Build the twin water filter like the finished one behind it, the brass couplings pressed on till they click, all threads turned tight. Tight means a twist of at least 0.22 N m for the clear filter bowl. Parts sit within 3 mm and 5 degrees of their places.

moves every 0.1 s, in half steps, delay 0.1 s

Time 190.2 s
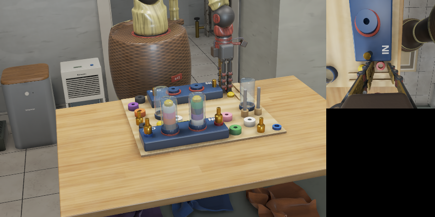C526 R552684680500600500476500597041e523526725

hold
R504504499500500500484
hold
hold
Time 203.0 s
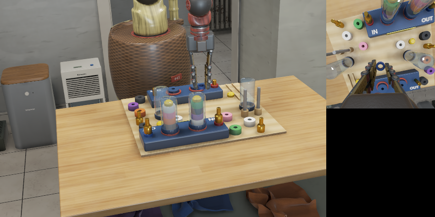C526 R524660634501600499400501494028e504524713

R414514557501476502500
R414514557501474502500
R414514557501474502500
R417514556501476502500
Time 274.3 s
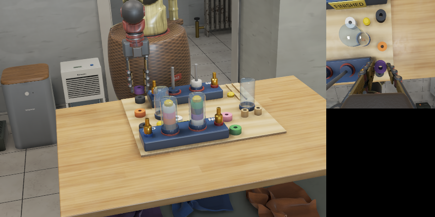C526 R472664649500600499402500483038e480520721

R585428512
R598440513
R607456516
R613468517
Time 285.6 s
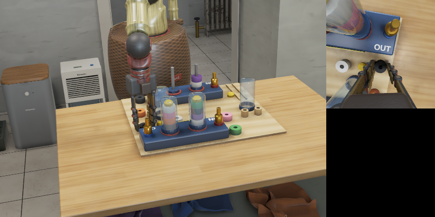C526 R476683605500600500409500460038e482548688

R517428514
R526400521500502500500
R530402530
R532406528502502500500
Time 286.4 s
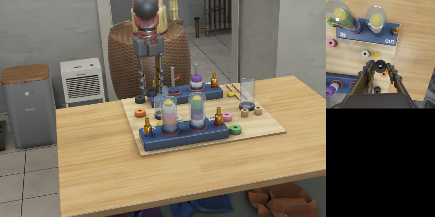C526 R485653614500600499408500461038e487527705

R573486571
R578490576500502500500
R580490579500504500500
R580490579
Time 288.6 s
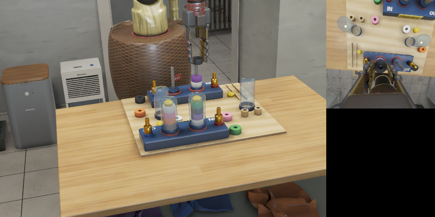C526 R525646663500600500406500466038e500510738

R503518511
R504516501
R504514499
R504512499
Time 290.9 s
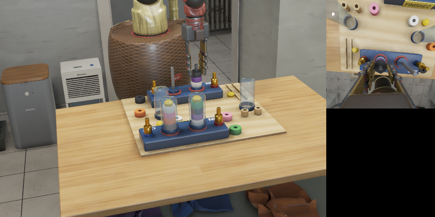C526 R524660666500600500406500466038e502515733

hold
hold
hold
hold
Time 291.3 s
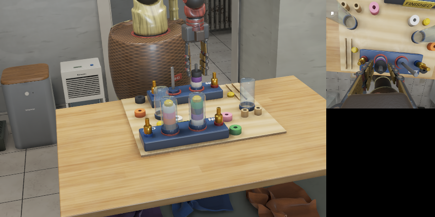C526 R524661666500600500406500466046e502515733

hold
R505472497500504500506
R505440495500508500500
R508418483500522502500
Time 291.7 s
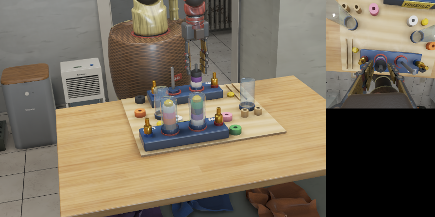C526 R525657666500600500405500468046e502514734

R513424470501534502500
R525450440502538500500
R533482415502540500500
R536508404500540500500
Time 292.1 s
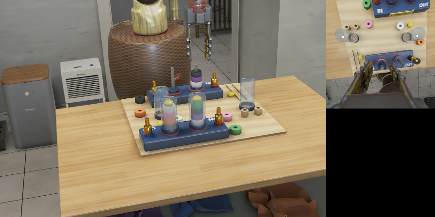C526 R528643658500600500401500490052e501510737

R536516404500540500500
R532518409500540500500
R532518411498540500500
R532520411496540499500
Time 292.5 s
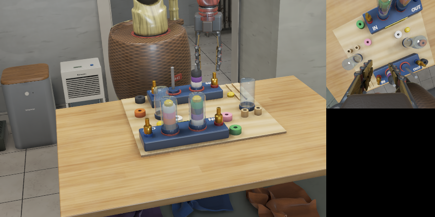C526 R535646638499600501402499519052e506518722

R534520409498540500500
R535520408498540500500
R535520406498538500500
R535520408498538500500
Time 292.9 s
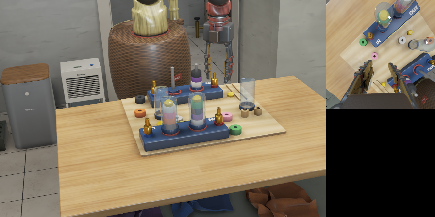C526 R542649619500600501411499547052e512529708

R534520409498540500500
R534524409498540500500
R531532415496540499500
R524556436496540499500
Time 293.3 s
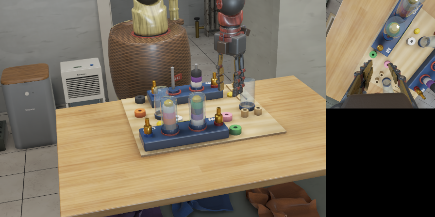C526 R548653600500600501428499570052e517544694

R515580463498536500500
R510590484498526500500
R508582492498514500500
R505562497
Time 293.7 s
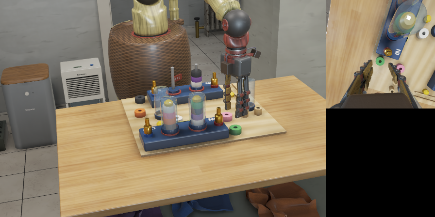C526 R551668593500600501446499584052e520559685

R504544499
R502524499498500500500
R504510501
hold
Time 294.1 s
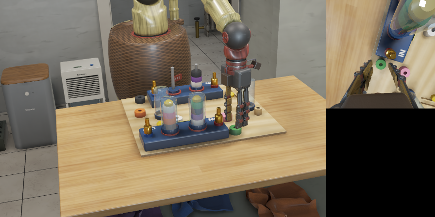C526 R551676592500600500447500585052e520564683

R504502501
hold
hold
hold
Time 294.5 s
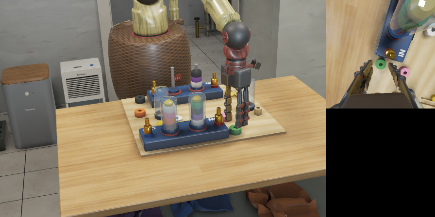C526 R551675592500600500447500585052e520564683

hold
R504522501
R505542503
R505548503
R506534499
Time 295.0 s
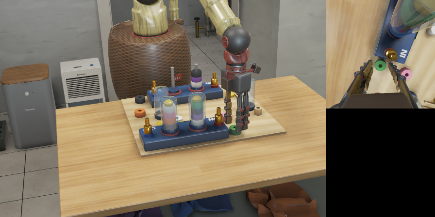C526 R551681593500600500447500585052e521566683

R504518501
hold
hold
hold
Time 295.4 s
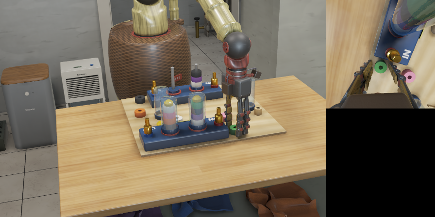C526 R552683593500600500447500585052e521568682

hold
hold
R502504499
hold
R502504500
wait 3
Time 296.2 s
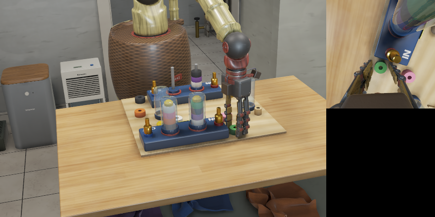C526 R552684593500600500447500585052e521568682

R504504499500500502484
hold
hold
hold
hold
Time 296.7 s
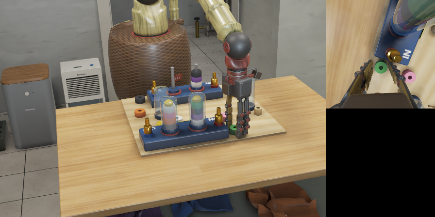C526 R552684593499600500447500585047e521569682

hold
hold
hold
R502474500500500500497
R501444502
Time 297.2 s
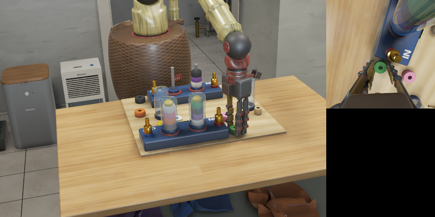C526 R552684593499600500447500585038e521569682

R500416510500492500500
R495416528502482500500
R488430551502472500500
R481452571502468500500
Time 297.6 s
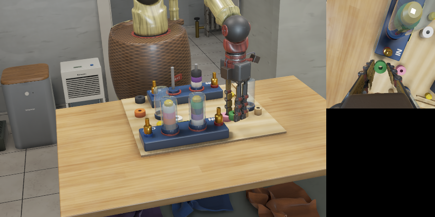C526 R551669595500600499442500581038e520557686

R475470585502466500500
R473474588501464502500
R472478590501464502500
R474478590502464500500
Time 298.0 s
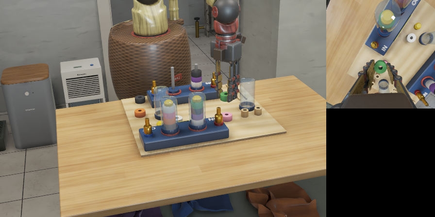C526 R545660611500600499424501565038e515540699

R474480590504464501500
R474480590503464503500
R475480588501464502500
R475478588501464502500
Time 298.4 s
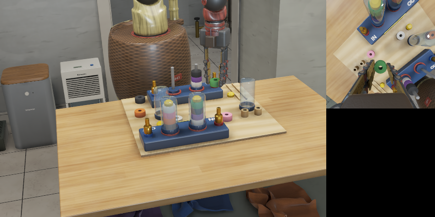C526 R538654630500600499410500543038e510526712

R472478590504464501500
R475478587504464501500
R477482577503466503500
R483486564501470502500
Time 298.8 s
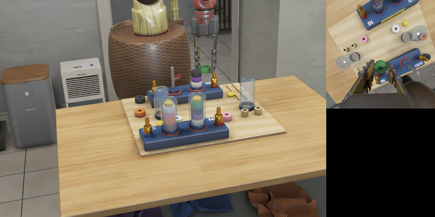C526 R531649649500600499402501518038e504516727

R489490545502482500500
R493496529502492500500
R499500514
hold
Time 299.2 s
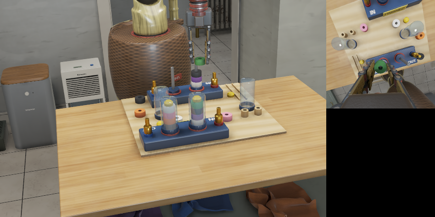C526 R527646659500600499400500503038e501511736

hold
hold
hold
hold
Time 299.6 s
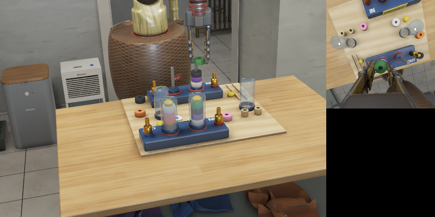C526 R527646660500600500400500503038e501511736

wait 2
R496506516
R491510531
R490512533
R494514523
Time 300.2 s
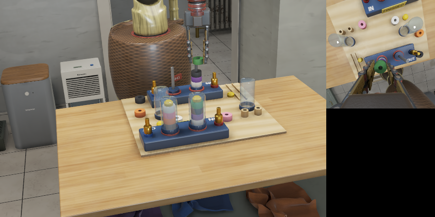C526 R526647663500600500400500503038e500510738

R500516510
R502516500
R505514497
R504514499
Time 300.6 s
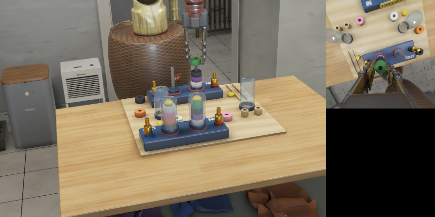C526 R524649666500600500400500503038e500510739

hold
hold
hold
hold
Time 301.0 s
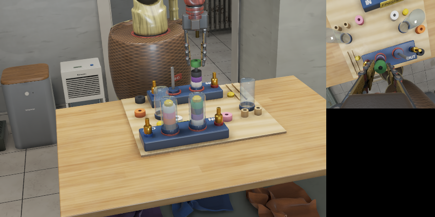C526 R524650666500600500400500503038e500511738

R504518501
R504532501
R504534501
R505524497
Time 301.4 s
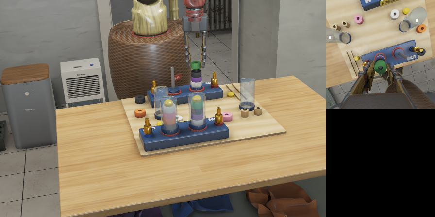C526 R524653666500600500400500503038e501512737

R504514501
hold
hold
hold
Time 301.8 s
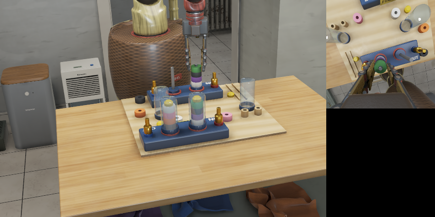C526 R524656666500600499400500504038e501513736

R502508500501500502508
hold
hold
hold
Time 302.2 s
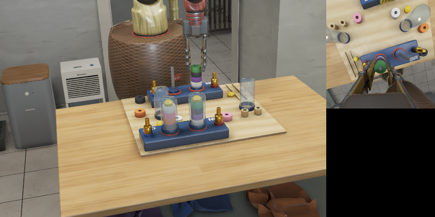C526 R524656666500600500400500503039e501513735

R504504499500500500500
hold
hold
hold
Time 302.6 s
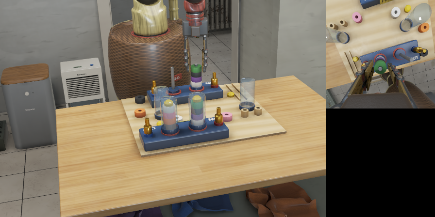C526 R524656666500600500400500504046e501513735

hold
R504470499500500500494
R501438496500498500500
R487420476500492500500
R470430454501488502500
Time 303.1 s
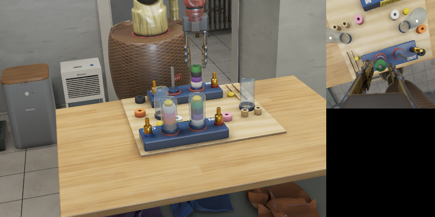C526 R524650666500600500400500503046e500510739

R454460425501486502500
R444494408501486502500
R438516401502484500500
R437518403500484500500
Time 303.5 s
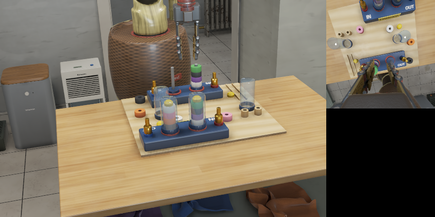C526 R515640652500600500400500493040e496510735

R437518404498484501500
R438516407497486503500
R439518405500486502500
R439522405500484502500
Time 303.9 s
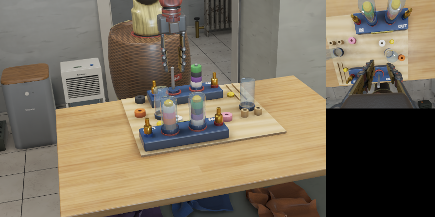C526 R502643632500600501402500482040e493517720

R446540415498484501500
R457564432498484501500
R477590459498484501500
R492606484498486501500
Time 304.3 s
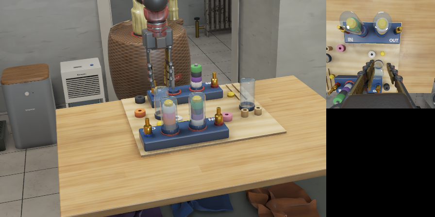C526 R491651614500600501404501471040e489527705

R503606497498486501500
R504590499498486501500
R504566499498490501500
R502544499
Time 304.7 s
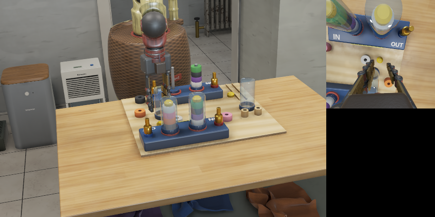C526 R489671611500600501408500461040e489538696

R504522501
R504510501500500500500
hold
hold
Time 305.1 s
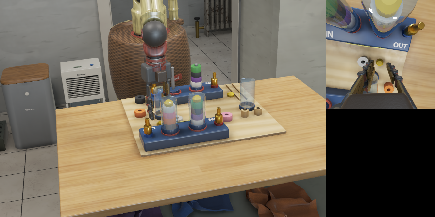C526 R489676611500600500409500460040e489540694

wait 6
R504502501
hold
hold
hold
R504520499
R507538498
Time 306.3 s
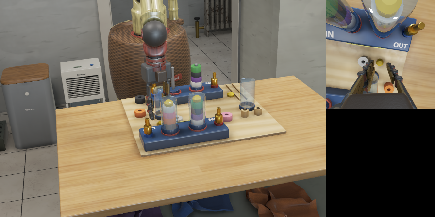C526 R489676611500600500409500460040e489540694

R507542498
R505530497
R504518501
hold
